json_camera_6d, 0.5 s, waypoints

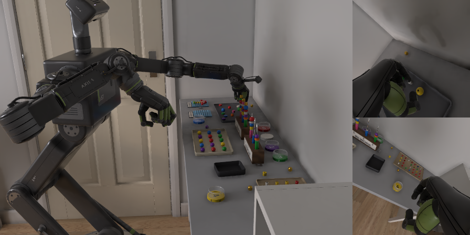R -55 32 1173, 4 94 34, 99 -1 -10, 13, tips 17 27 106, 18 67 107, 7 44 74, -10 40 66, -21 39 60. L 332 -48 1926, 3 94 33, -40 32 -86, 12, tips 17 -28 106, 18 -66 108, 6 -43 74, -10 -40 66, -21 -39 59. Base. Camera 660, -4 -94 -34
{"right": {"position": [-0.055, 0.032, 1.173], "rotation": [0.090, -0.344, 0.935, 0.995, -0.010, -0.099], "gripper": 0.013, "thumb": [0.017, 0.027, 0.106], "index": [0.018, 0.067, 0.107], "middle": [0.007, 0.044, 0.074], "ring": [-0.010, 0.040, 0.066], "little": [-0.021, 0.039, 0.060]}, "left": {"position": [0.332, -0.048, 1.926], "rotation": [0.917, 0.103, -0.386, -0.398, 0.317, -0.861], "gripper": 0.012, "thumb": [0.017, -0.028, 0.106], "index": [0.018, -0.066, 0.108], "middle": [0.006, -0.043, 0.074], "ring": [-0.010, -0.040, 0.066], "little": [-0.021, -0.039, 0.059]}, "base": [0.000, 0.000, 0.000]}

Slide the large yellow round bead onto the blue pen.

{"right": {"position": [-0.055, 0.032, 1.173], "rotation": [0.090, -0.344, 0.935, 0.995, -0.011, -0.100], "gripper": 0.013, "thumb": [0.017, 0.027, 0.106], "index": [0.018, 0.067, 0.107], "middle": [0.007, 0.044, 0.074], "ring": [-0.010, 0.041, 0.065], "little": [-0.021, 0.039, 0.060]}, "left": {"position": [0.333, -0.007, 1.940], "rotation": [0.917, 0.103, -0.386, -0.398, 0.317, -0.861], "gripper": 0.012, "thumb": [0.017, -0.028, 0.106], "index": [0.018, -0.066, 0.108], "middle": [0.006, -0.043, 0.074], "ring": [-0.010, -0.040, 0.066], "little": [-0.021, -0.039, 0.059]}, "base": [0.000, 0.000, 0.000]}
